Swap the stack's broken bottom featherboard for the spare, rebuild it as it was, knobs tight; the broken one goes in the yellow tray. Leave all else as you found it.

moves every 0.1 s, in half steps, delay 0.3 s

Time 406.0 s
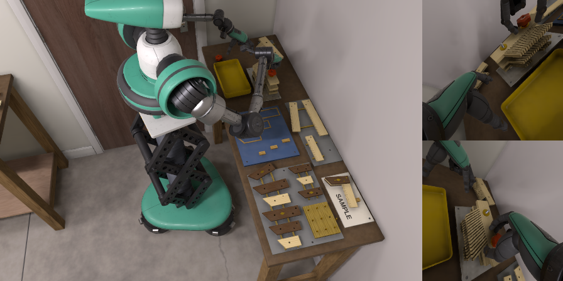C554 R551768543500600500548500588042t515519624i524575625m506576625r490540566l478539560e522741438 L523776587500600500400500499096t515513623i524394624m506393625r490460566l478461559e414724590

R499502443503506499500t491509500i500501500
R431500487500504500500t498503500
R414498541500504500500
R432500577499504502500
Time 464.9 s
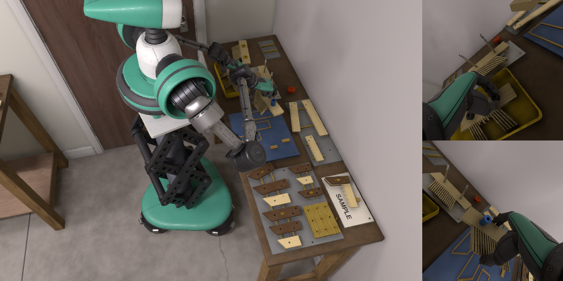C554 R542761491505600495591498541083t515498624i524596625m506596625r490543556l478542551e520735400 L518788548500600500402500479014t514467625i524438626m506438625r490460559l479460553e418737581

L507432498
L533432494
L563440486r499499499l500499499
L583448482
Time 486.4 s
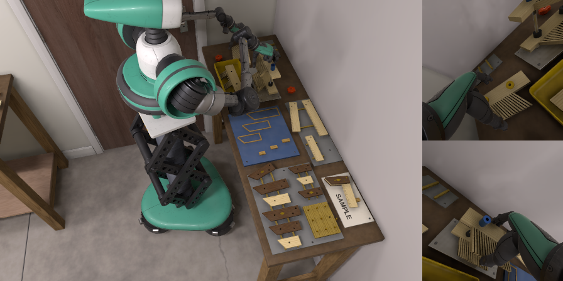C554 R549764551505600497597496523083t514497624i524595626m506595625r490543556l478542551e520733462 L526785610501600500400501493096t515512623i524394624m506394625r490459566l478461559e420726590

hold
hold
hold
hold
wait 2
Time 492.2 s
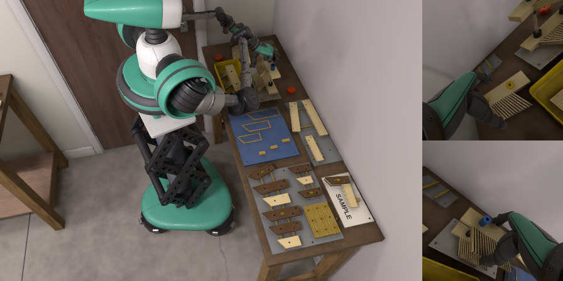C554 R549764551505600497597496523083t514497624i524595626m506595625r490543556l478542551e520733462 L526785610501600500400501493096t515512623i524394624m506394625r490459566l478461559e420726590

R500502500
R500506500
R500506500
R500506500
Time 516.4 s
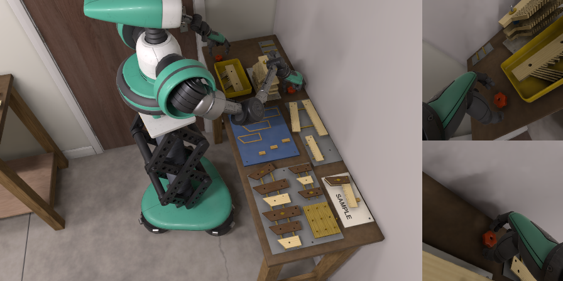C554 R583792534500600499598500519051t515514624i524579626m506580625r490540566l479539560e524735450 L496785599500600501402500478063t515492624i524414626m506415625r490460566l479461560e395701594

L500518500500502500500t501488499i499507499m500506499r500500498l500499498
L500508500t500499500i500501500m500501500r499500500l501500500
Li500501500l500500501
L500502500r500500501l500500501
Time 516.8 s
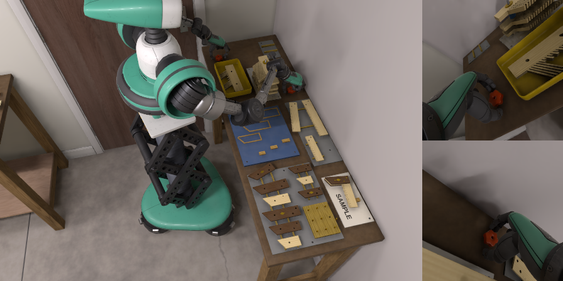C554 R583793534500600500598500520051t515514624i524579626m506580625r490540566l479539560e523736450 L496791599500600499402499480052t515486624i524419626m506420625r490460566l479461560e396706593

hold
hold
hold
Rt500506500i500495500m500495500 Lt500494500i500505500m500505500
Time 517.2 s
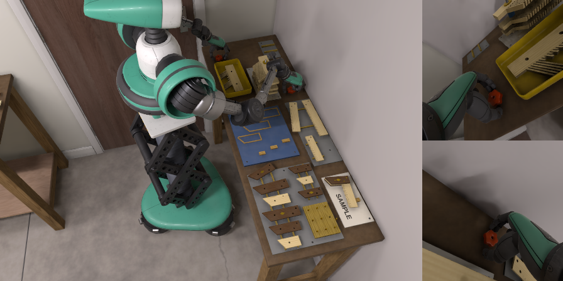C554 R583793534500600500598500520051t515514624i524579626m506580625r490540566l479539560e523736450 L496792599500600500402500480049t515485624i523421625m506421625r490460566l478461560e396707593

hold
Ri500495500 Li500505500
Rt500504500i500494500m500495500 Lt500496500i500505500m500505500
Rt500504500i500494500m500495500 Lt500496500i500505500
Rt500504500i500494500 Li500505500m500504500
Rt500504500i500494500m500495500 Lt500496500i500505500m500505500
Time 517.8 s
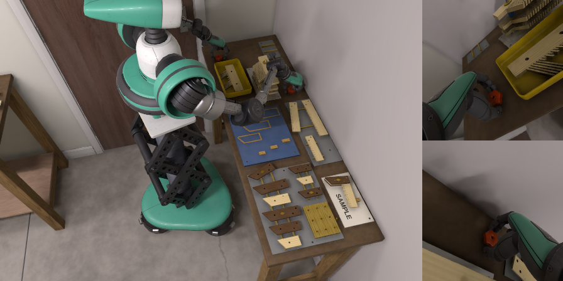C554 R583793534500600500598500520041t515519624i524575626m506575625r490540566l479539560e523736450 L496792599500600500402500480040t515480624i523426626m506425625r490460566l478461560e396707593

Rt500499500i500499500m501495500 Lt500501500i500501500
Lm500504500
Rt500506499i499496499m500499499 Lt500498500i500502500m500499500
Rt501516497i499491498m499497498r500500497l500501498 Lt501488498i499507499m500503499r500500499l500500499
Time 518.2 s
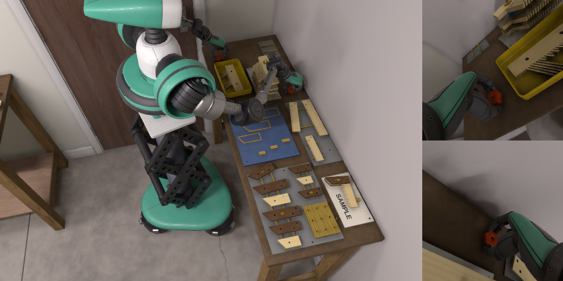C554 R583793534500600500598500520033t515522625i524569626m506570625r490540566l479539560e523736450 L496792599500600500402500480033t515478624i524430626m506430625r490460566l478461560e396707593

Rt501517496l501500497 Lt501481496i499510498m500506498r500500497l501500497
Rt502517496i499491498m500494498r500500497 Lm500507498
Rt502517496i499490498m500493498r500500497l501501497 Lt502483496i499511497m500508497r500500497
Rr500500497l501500497 Lt502483496r500500497l501500498
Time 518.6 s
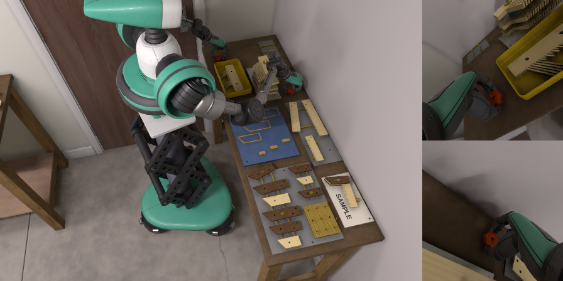C554 R583793534500600500598500520031t515522624i524568626m506568625r490540566l479539560e523736450 L496792599500600500402500480031t515478625i524431626m506432625r490460566l478461559e396707593

Ri498489497m500492498r500500497 Lt503482496l500500498
Rt502518496r500500497l500500498 Lr500500497l500500498
R498490499m500492497l500500498 Lt503481495i498511497r500500497l500500498
R498472499t502519495r500501497l500500498 Lt503480495m499508498l500499498
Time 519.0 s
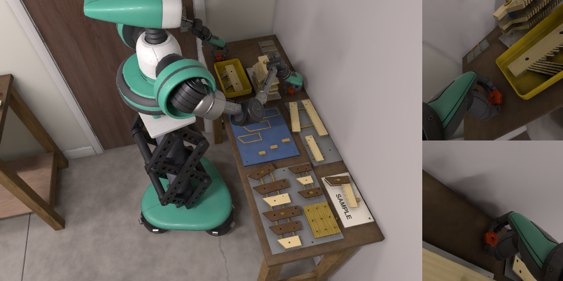C554 R583793534500600500598500520029t515524624i524567626m506568625r490540562l479540556e523736450 L496792599500600500402500480029t514476624i524432626m507433625r490460562l479461556e396707593

R496448501t502520495l500501498 Li498512497r500499497l500499498
R491424501e518486489 Lt503479494m499508497l500499498
R476412503t502522494i499489497m500492497r499501499e518484489 Lm500508497
R460410507t503523494i498488497m500491497r499501499l500501499e513488493 Li498513496r499499499l500499499
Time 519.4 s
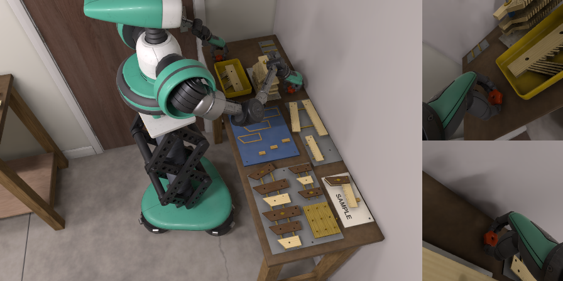C554 R582790534500600500598500520029t515523624i524567626m506568625r491540559l479539553e524736449 L496792599500600500402500480029t515476624i524432626m506434625r490460559l479460554e396707593

R445414510t503523493i498488496e506492500 Lt502478494l500499499
R431422512498498499500r500501499l500501499 Lm500508497r499499499
R424434514r500502499 Lr500498499
R420448515 Lt502477493i498514496m500509497
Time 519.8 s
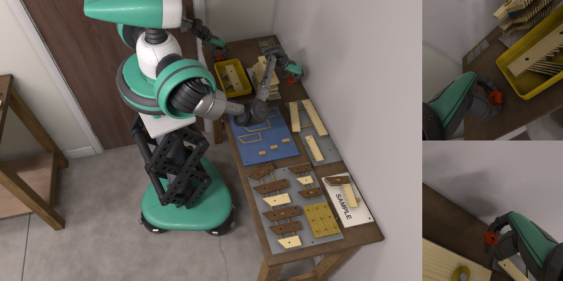C554 R578773535500600501598500520029t515523624i524567626m506568625r490541557l479541552e527733447 L496792599500600500402500480028t515476624i524432626m506434625r490459557l478459552e396707593

R433474513
R458506508
R480522504
R493520502499498502500
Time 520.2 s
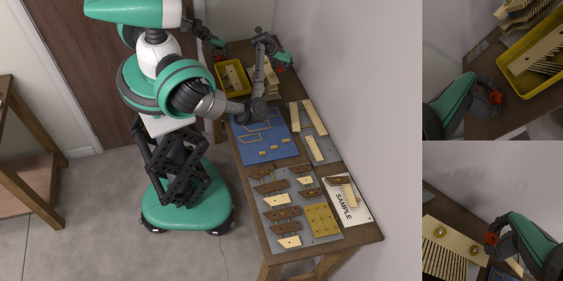C554 R563759537501600500598499521029t516524624i524567625m506568625r490543556l478542551e526733449 L496792599500600500402500480028t515476624i524432626m506434625r490457556l478458551e396707593

hold
R500502500
hold
hold
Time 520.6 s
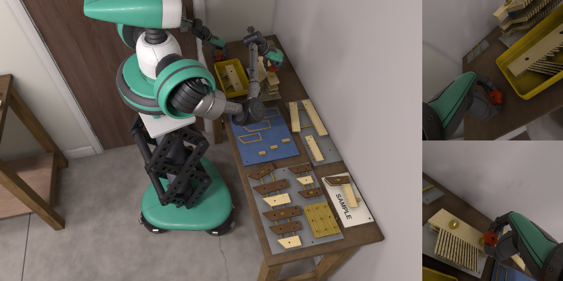C554 R557761538500600500598500522029t516524624i524567625m506568625r490543556l478542551e524735449 L496792599500600500402500480028t515476624i524432626m506434625r490457556l478458551e396707593

hold
R497502501
R497504503502500501500
R497506503
R500504500
R500506500
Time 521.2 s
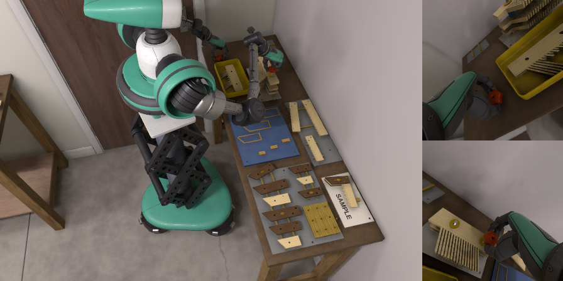C554 R557762539500600499598500522029t516524624i524567625m506568625r490543556l478542551e524735449 L496792599500600500402500480028t515476624i524432626m506434625r490457556l478458551e396707593

R500506500t501522494
R500506500
R500506500
hold
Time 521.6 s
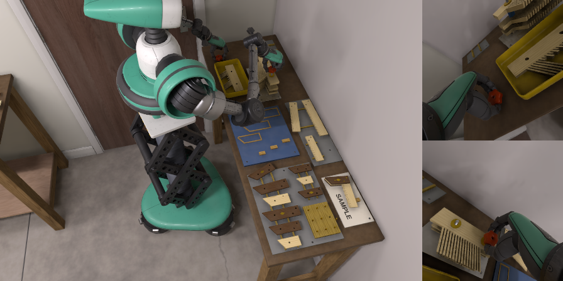C554 R557763539500600500598500522029t516524624i524567625m506568625r490543556l478542551e524736449 L496792599500600500402500480028t515476624i524432626m506434625r490457556l478458551e396707593

hold
R503502499
R504502501
R504502501
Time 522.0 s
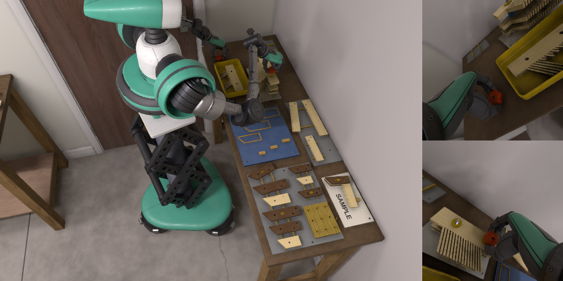C554 R557764539500600500598500522029t515524624i524567625m506568625r490543556l478542551e524736449 L496792599500600500402500480028t515476624i524432626m506434625r490457556l478458551e396707593

hold
hold
hold
hold
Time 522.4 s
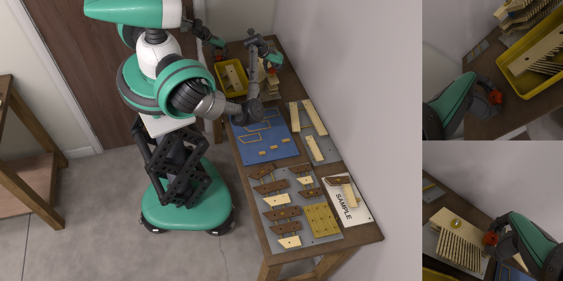C554 R557764539500600500598500522029t514524624i524567625m506568625r490543556l478542551e524736449 L496792599500600500402500480028t515476624i524432626m506434625r490457556l478458551e396707593

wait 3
R499504502
R499510502
R500512500t504523494
R502508501501506498500
R504504501501544498500e488494538
R503500503502578501500
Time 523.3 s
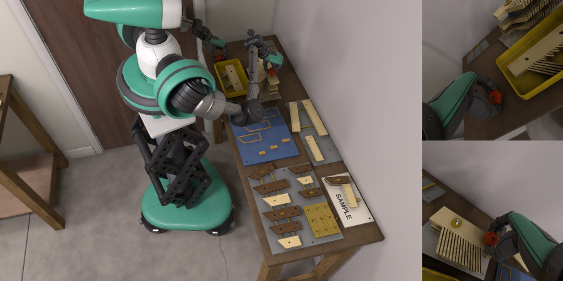C554 R557766539500600500598500522029t514524624i524567625m506568625r490543556l478542551e523736449 L496792599500600500402500480028t515476624i524432626m506434625r490457556l478458551e396707593

R501498503502562501500
R501498503501526498500
hold
hold
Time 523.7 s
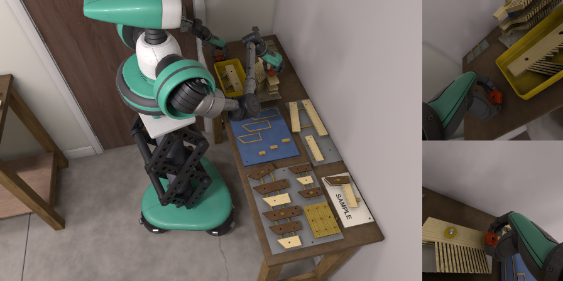C554 R557767539500600500599500487029t513523624i524566625m506568625r490543556l478542551e521735456 L496792599500600500402500480028t515476624i524432626m506434625r490457556l478458551e396707593

R500496494500498500500t504518496i499492498m500492498
R497494482t501506499i500497499m500497499 L500500500
R491496455500498500500t498499500i499500500m500501500
R492496437500498500500t496498500i499500500
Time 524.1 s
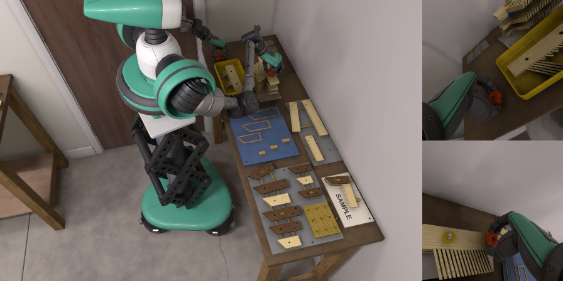C554 R557767539501600500598500482029t514523624i524566625m506568625r490543556l478542551e519735459 L496792599500600500402500480028t515476624i524432626m506434625r490457556l478458551e396707593

R520498477i499498499m500503500
R545498545500498500500t500495500i500505500m500505500r500499502l500499501e511466545
R524498591498496499500i500506500m500505500r500498504l500499504e501452580
R485500596500496500500t507500500m500504500r500496505l500499503e496452574
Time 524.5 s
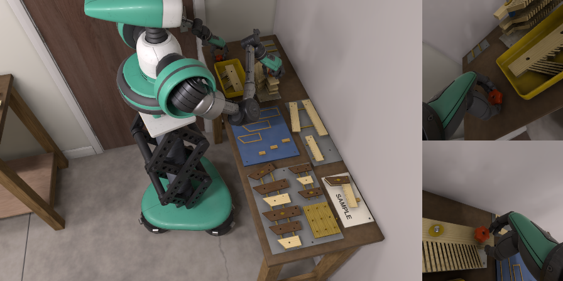C554 R557766531501600501599500484031t513523624i524568625m506569625r490543556l478542551e520738452 L496792599500600500402500480028t515476624i524432626m506434625r490457556l478458551e396707593

R456500535t514509501i500503500r500498506l501498505e512476514
R445502456500498500500t505504500r500500504l500500503e523514446
R477502405500496500500t501501500r500501503l500500503e526530410
R514502402499496502500t499500500r500500502l500500502e523522411
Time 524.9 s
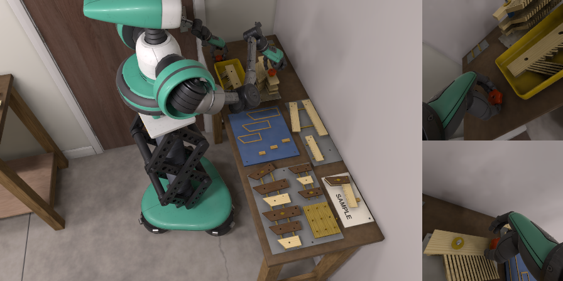C554 R558766547500600500599500487042t513517624i524573625m506574625r490540560l478541554e521731464 L496792599500600500402500480028t515476624i524432626m506434625r490457556l478458551e396707593

R542500467m499493499r500500502e515496471
R551498545499498502500m500499500r500500502l501500501
R521498594l501500501
R479500594500496500500e482466580
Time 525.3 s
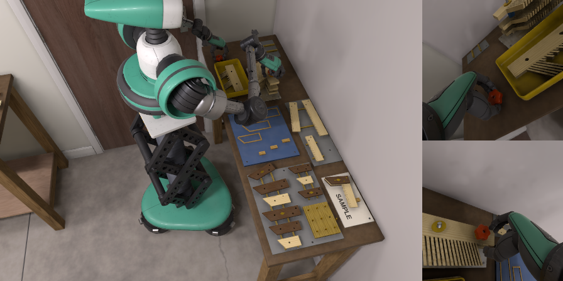C554 R557766531501600501599499489042t516519624i524576625m506575625r490540564l478540558e526734449 L496792599500600500402500480028t515476624i524432626m506434625r490457556l478458551e396707593

R455500530t510510500e501488517
R448500451501498498500t503504500l500499501e517518446
R479502404500498500500t500501500e524530409
R517502405499496502500e523516413
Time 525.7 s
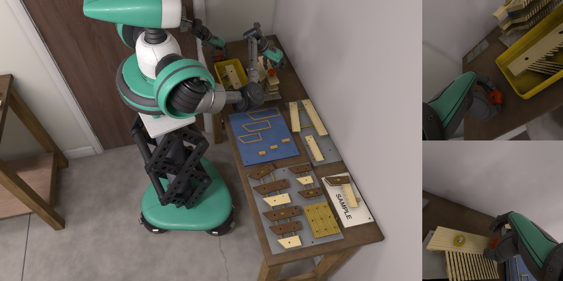C554 R557766547500600500600500491043t514517625i524575625m506574625r490541566l479540559e524728462 L496792599500600500402500480028t515476624i524432626m506434625r490457556l478458551e396707593

R542502471i498493500m499493499e513496473
R550498547500498500500m500499500e500476546
R515500593498498499500i500499500e484472585
R476500591
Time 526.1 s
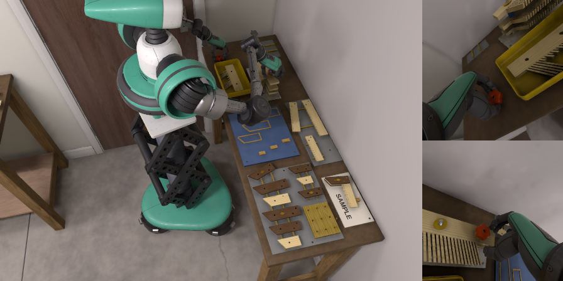C554 R557766531501600501600499493041t515519624i524576625m506575625r490540566l479539560e528731448 L496792599500600500402500480028t515476624i524432626m506434625r490457556l478458551e396707593

R454500528501498498500t510510500
R450500451500496500500t503504500i500501500
R485500405t501501500
R523502405499498502500t499499500
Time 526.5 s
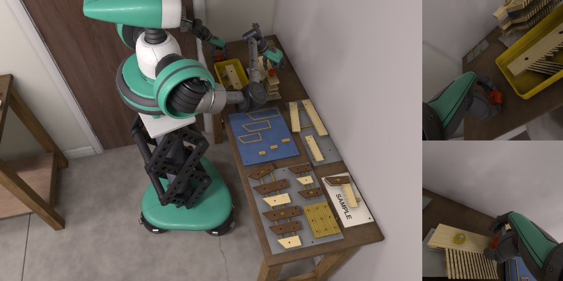C554 R557766547500600500600500495042t514517624i524574625m506575625r490540566l479539560e526727460 L496792599500600500402500480028t515476624i524432626m506434625r490457556l478458551e396707593

R542502471499498502500i498493499m499493499e517492472
R547498550500498500500m500498500
R513498594498498499500i500499500
R472500590500496500500m500501500
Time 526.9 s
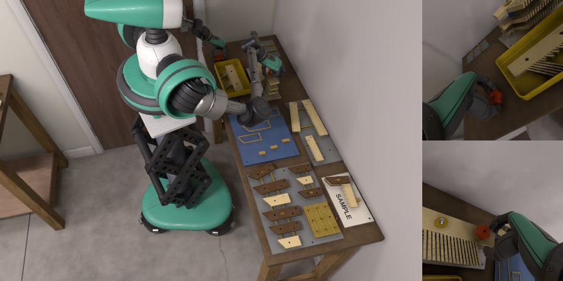C554 R558767531500600501600500498041t515519624i524576626m507575625r490540566l479539560e528732447 L496792599500600500402500480028t515476624i524432626m506434625r490457556l478458551e396707593

R452500525t510510500
R451500447501498498500t503504500
R490500405501498498500t501501500e522522408
R526502408499498502500t499500500m498492498
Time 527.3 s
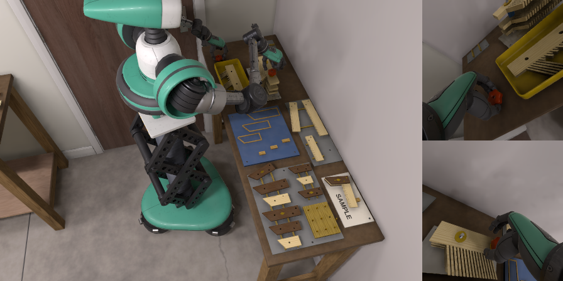C554 R557766547500600500600500500042t514517624i524574625m507574625r490540566l479539560e526727459 L496792599500600500402500480028t515476624i524432626m506434625r490457556l478458551e396707593

R546500472499498502500m499492498
R545498552500498500500m500498500
R508500595498496499500
R468500591m500501501
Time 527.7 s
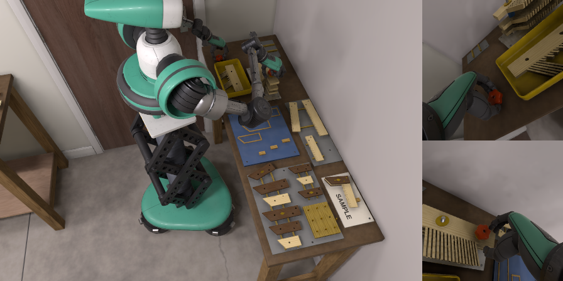C554 R558766531501600501600499502041t516519624i524575626m506575625r490541566l479539560e529731445 L496792599500600500402500480028t515476624i524432626m506434625r490457556l478458551e396707593

R451500525501498498500t510509501e491504516
R454500446500498500500t503503500
R494500404500498500500t500501500
R531502407499498502500
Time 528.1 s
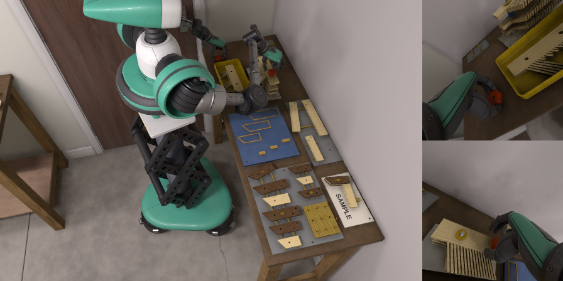C554 R556766547500600500600500504042t514518624i524575625m506574625r490541566l479539560e526727458 L496792599500600500402500480028t515476624i524432626m506434625r490457556l478458551e396707593

R546502474499498502500m499492498
R542498553500496500500t500499500m500498499
R504498595e488474586
R465498587m500501500e481482576
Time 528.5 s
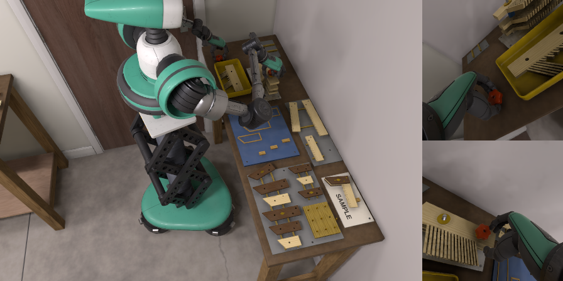C554 R558767531500600501600500506041t515520624i524575626m506575626r490541566l479539560e530731444 L496792599500600500402500480028t515476624i524432626m506434625r490457556l478458551e396707593

R451500523501498498500t509509500
R456500445500496500500t502503500
R498500403
R537502409499498502500t499500500
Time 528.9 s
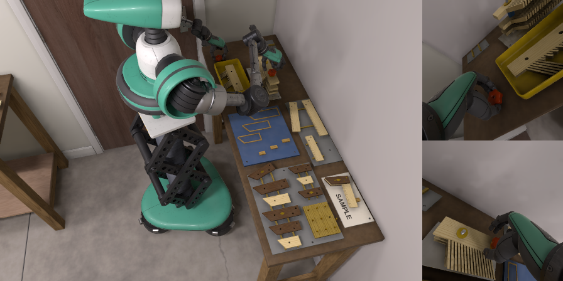C554 R556767547500600500600500509042t514517624i524575625m506574625r490541566l479539560e528727457 L496792599500600500402500480028t515476624i524432626m506434625r490457556l478458551e396707593

R547502477m499492499
R540498554498498499500m500498500
R500498594498496499500e488474586
R461498586m500501500e481484574
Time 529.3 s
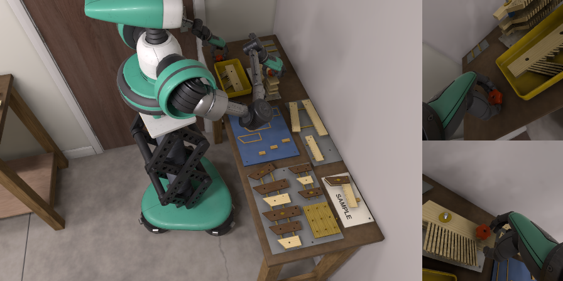C554 R559767531500600501599500511041t515519624i524576626m506575625r490541566l479539560e530731443 L496792599500600500402500480028t515476624i524432626m506434625r490457556l478458551e396707593

R450498520503498499500t509509500e491506510
R459502441t503503500e506524441
R503500403500498500500t500501500e520518408
R538502409497498501500m498492499
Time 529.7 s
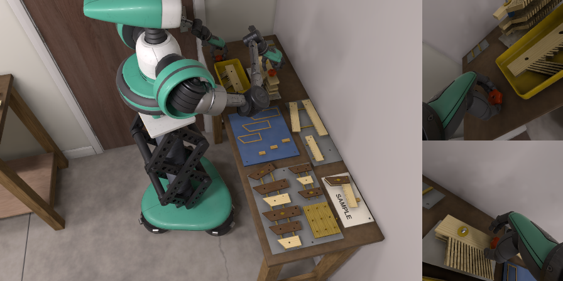C554 R556767547500600500599500514042t514518624i524575625m506574625r490541566l479539560e528727455 L496792599500600500402500480028t515476624i524432626m506434625r490457556l478458551e396707593

R548500481m499492499
R539496558500498500500m500498500
R496498595500496500500
R457500585501496498500m500501500
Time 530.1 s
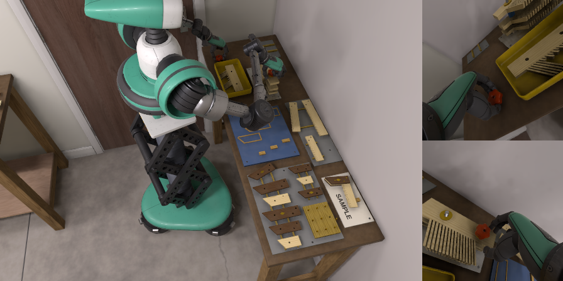C554 R559767531500600500599500515041t515519624i524576626m506575625r490541566l479539560e531730442 L496792599500600500402500480028t515476624i524432626m506434625r490457556l478458551e396707593

R449500518501498498500t509508500e491506510
R462500440500498500500e511516438
R505500403502496501500t501500500
R542502412m498491498
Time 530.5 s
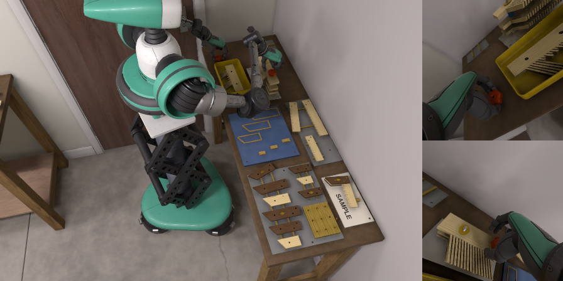C554 R555767547500600500598500518042t514518624i524574625m506574625r490541566l479539560e528728454 L496792599500600500402500480028t515476624i524432626m506434625r490457556l478458551e396707593

R550502482497498501500m499492498
R536498559498498499500m500498500
R492498594t499500500
R454500582500498500500m500501501e481490569
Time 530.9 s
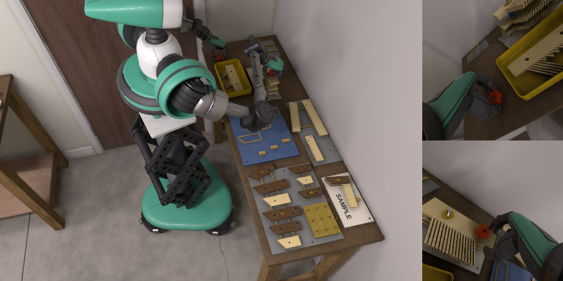C554 R559767531500600501598499520042t516519624i524576626m506575625r490541566l479539560e531730440 L496792599500600500402500480028t515476624i524432626m506434625r490457556l478458551e396707593

R448500513501496498500t507509500
R464500439t502503500
R509500402502498501500
R547502414499498502500m498491498
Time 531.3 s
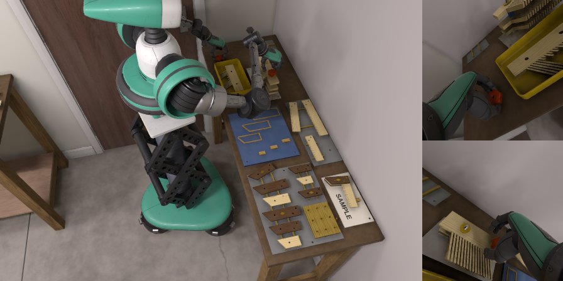C554 R555767547500600500598500522042t514517624i524575625m506574625r490541566l479539560e529728453 L496792599500600500402500480028t515476624i524432626m506434625r490457556l478458551e396707593

R551502484m499492498
R532498560500498500500m500498499e501480559
R488498595500496500500e489482584
R452498588m500501500e479490575
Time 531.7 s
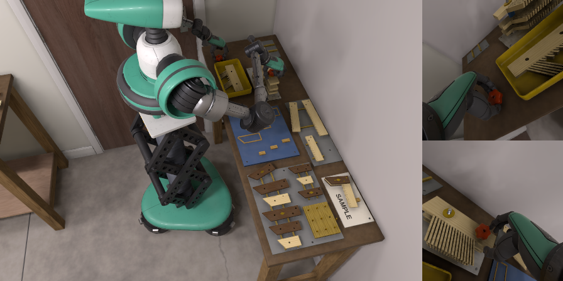C554 R560767531501600501597499524041t515519624i524576626m506575625r490541566l479539560e531730439 L496792599500600500402500480028t515476624i524432626m506434625r490457556l478458551e396707593

R460500555t508509500
R484500518t502503500
hold
Rt499499500
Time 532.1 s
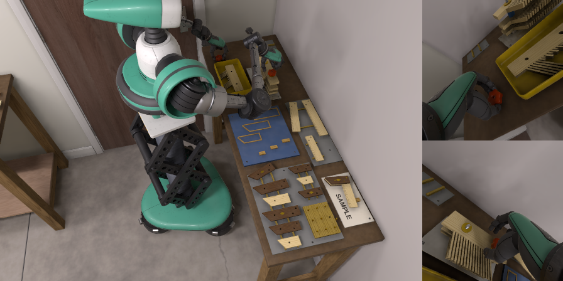C554 R555767548500600500596500526042t514518624i524574625m506574625r490541566l479539560e529727452 L496792599500600500402500480028t515476624i524432626m506434625r490457556l478458551e396707593

hold
hold
R486500456500498500500
R480500414500496500500
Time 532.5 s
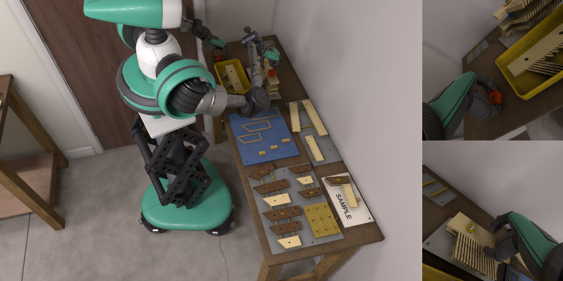C554 R555767548500600501597500526040t515519624i524574625m506575625r490541566l479539560e528727455 L496792599500600500402500480028t515476624i524432626m506434625r490457556l478458551e396707593

R514500402
R550502419497498501500m499490499
R550502486497498501500i497491499m499491499
R532500560m500498500e502480561
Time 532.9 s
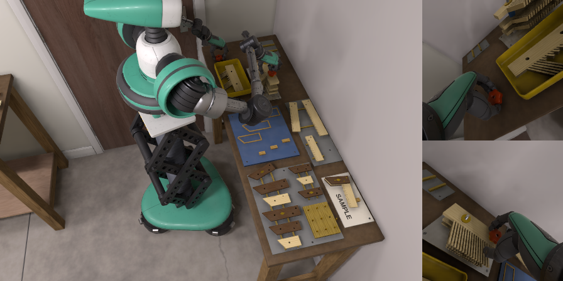C554 R553766539501600502596498528049t515519624i525579626m508586627r490541566l479539560e530730446 L496792599500600500402500480028t515476624i524432626m506434625r490457556l478458551e396707593

R486498594498498499500i500499500
R446498580500496500500i500501500
R444500512t508509500m500501500
R469500436500498500500t502503500
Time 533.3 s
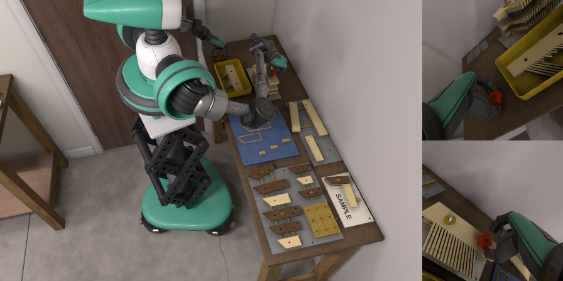C554 R562767539500600500596500529046t508513624i523574625m506574625r490541566l479539560e532728443 L496792598500600500402500480028t515476624i524432626m506434625r490457556l478458551e396707593

R519500405500498500500
R554502418500498500500m498491498e521494425
R552502487i498492499m499490498e513484491
R527498561500498500500i500496500m500498500
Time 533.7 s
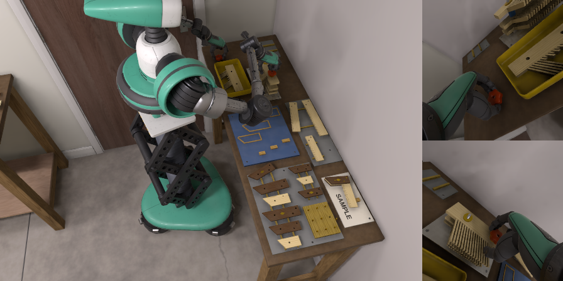C554 R553767539501600501595499532048t515519624i525578626m508586627r490541566l479539560e530730446 L496792600500600500402500480028t515476624i524432626m506434625r490457556l478458551e396707593

R480498592498496499500i500499500
R443500577
R445500508501498498500t508508500m500501500
R472500435500498500500t502503500
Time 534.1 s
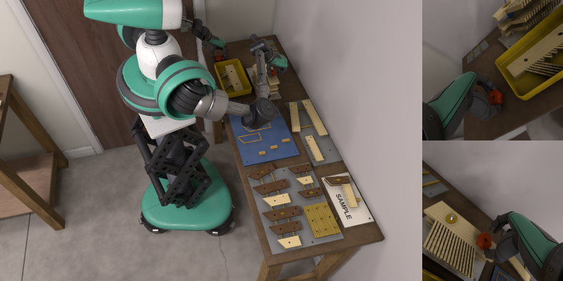C554 R561767539500600500594500533046t508513624i524574625m506574625r490541566l479539560e532728442 L496792598500600500402500480028t515476624i524432626m506434625r490457556l478458551e396707593

R523498407502498501500t500501500e519504410
R560502420499498502500m498491498
R557502484497500501500m498488498
R525498562500498500500m500497500
